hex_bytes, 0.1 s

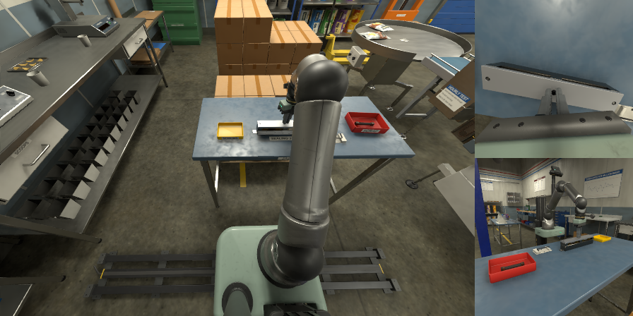R 252 555 630, -1 100 0, 95 1 31, 8. Base. Camera 633, 0 81 58, 100 0 0

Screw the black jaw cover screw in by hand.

8007FF8007F47FB805D58800800800
